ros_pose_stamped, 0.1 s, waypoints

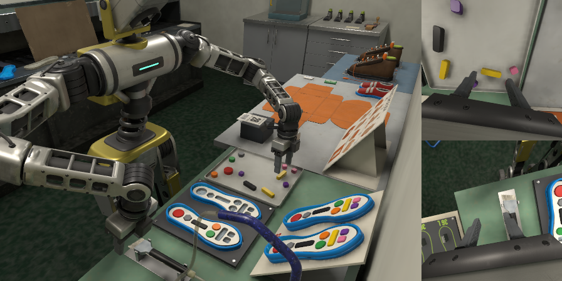R 326 -306 926, -29 -3 -96, -8 100 0, 50. L 433 295 854, 0 0 -100, 8 100 0, 64. Base. Camera 806 -603 1512, -53 68 -51, 79 61 -1
right_pose: {position: {x: 0.3260, y: -0.3057, z: 0.9262}, orientation: {x: 0.039, y: -0.988, z: 0.008, w: 0.149}}
right_gripper: {position: 0.0500}
left_pose: {position: {x: 0.4335, y: 0.2951, z: 0.8540}, orientation: {x: 0.041, y: 0.999, z: -0.001, w: 0.002}}
left_gripper: {position: 0.0643}
base: {forward: 0.0000, left: 0.0000, turn_left: 0.000}

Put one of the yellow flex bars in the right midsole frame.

right_pose: {position: {x: 0.3260, y: -0.3054, z: 0.9264}, orientation: {x: 0.040, y: -0.988, z: 0.009, w: 0.151}}
left_pose: {position: {x: 0.4340, y: 0.2937, z: 0.8302}, orientation: {x: 0.040, y: 0.999, z: -0.001, w: 0.002}}
base: {forward: 0.0000, left: 0.0000, turn_left: -0.001}
